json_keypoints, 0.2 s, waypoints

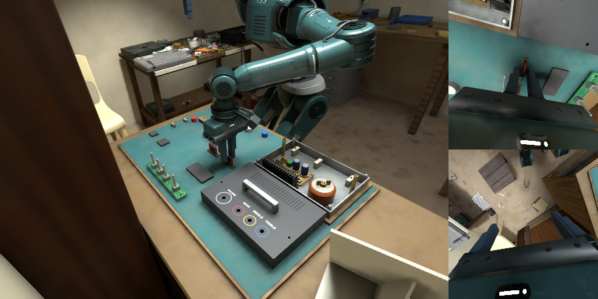R 357 -215 307, 0 0 -100, 0 100 0, 110. L 379 496 44, 1 0 -100, 91 42 1, 17. Base. Camera 501 1058 477, -16 -80 -58, -97 24 -6
{"right": {"points": [357.0, -214.8, 427.2, 357.0, -279.7, 307.1, 357.0, -149.7, 307.2]}, "left": {"points": [378.4, 495.6, 164.4, 396.0, 503.4, 44.5, 362.1, 487.9, 44.3]}, "base": [0.0, 0.0, 0.000]}

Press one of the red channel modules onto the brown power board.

{"right": {"points": [356.9, -214.8, 427.1, 356.9, -279.8, 307.1, 356.9, -149.8, 307.2]}, "left": {"points": [378.1, 495.9, 160.0, 395.9, 503.6, 40.1, 362.0, 488.1, 39.8]}, "base": [0.1, 0.0, 0.000]}
